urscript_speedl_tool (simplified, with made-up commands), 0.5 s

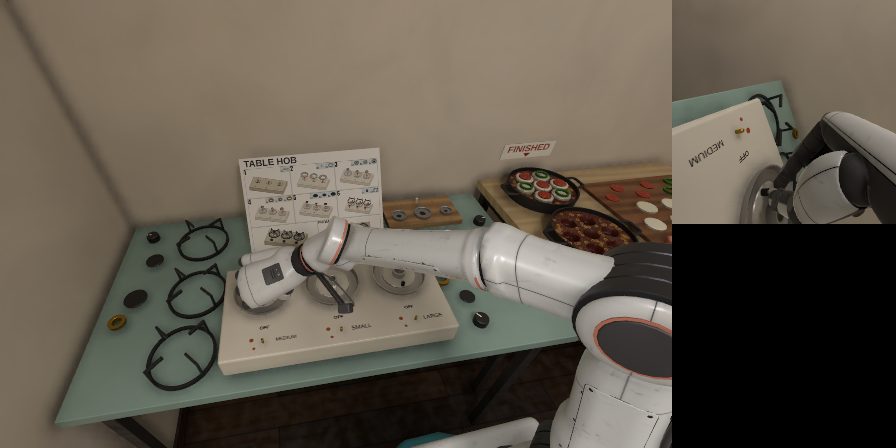R -176 648 464, -28 85 45, -90 -7 -44, 0, tips 23 56 176, 24 79 178, 9 64 90, -14 61 80, -31 59 73. Base. Camera 762, 0 67 74, 100 0 0

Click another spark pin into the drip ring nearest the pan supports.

speedl(in_tool([0.011, -0.001, 0.016, 0.00, 0.00, 0.00]), a=5)
rq_move(255)
set_thumb([-0.001, -0.021, 0.010])
set_index([-0.003, 0.018, 0.010])
set_middle([0.000, 0.001, -0.002])
set_ring([-0.002, 0.000, -0.004])
set_little([0.000, 0.000, -0.001])
set_base([0.000, 0.000, 0.000])
